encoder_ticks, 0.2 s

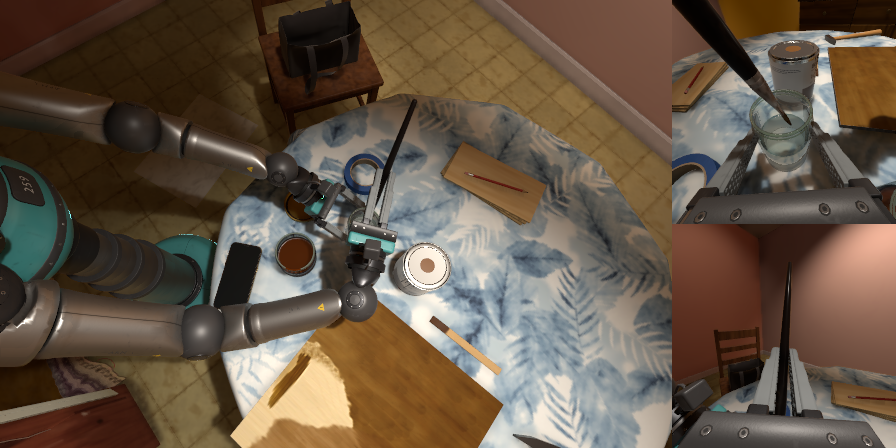R joints 27 22 15 69 -78 64 -74, 578 -242 996, 73 68 7, 69 -72 -9, 13. L joints 52 -17 -63 31 -107 22 -39, 534 -265 818, 44 -73 -52, -86 -51 0, 72. Torso joints 239. Camera 341 -410 1563, 19 24 -95, 84 -54 3
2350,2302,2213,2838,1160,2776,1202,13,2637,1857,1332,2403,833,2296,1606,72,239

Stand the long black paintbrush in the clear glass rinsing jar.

2335,2293,2222,2786,1179,2790,1131,0,2637,1857,1332,2404,832,2296,1607,63,239
